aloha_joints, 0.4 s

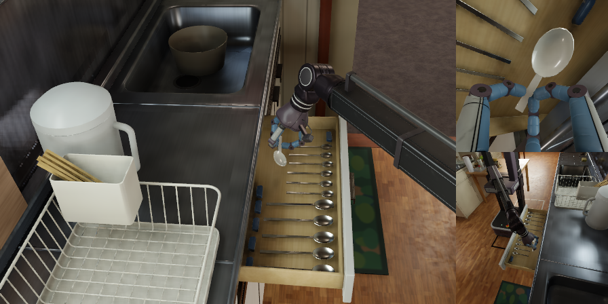R joints -36 196 212 21 -76 -56, 735 602 52, 0 42 -91, 0 91 42, 9, tips 0 -19 132, 10 6 130, -4 5 131. Torso joints 468. Camera -436 511 973, 77 15 -62, 14 -99 -7
[-0.630, 0.196, 0.212, 0.358, -1.320, -0.982, 0.06, 0.000, -0.019, 0.132, 0.010, 0.006, 0.130, -0.004, 0.005, 0.131, 0.468]

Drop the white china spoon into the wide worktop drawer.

[-0.626, 0.195, 0.211, 0.371, -1.314, -0.988, 0.00, 0.000, -0.014, 0.129, 0.008, 0.005, 0.128, 0.000, 0.000, 0.127, 0.437]
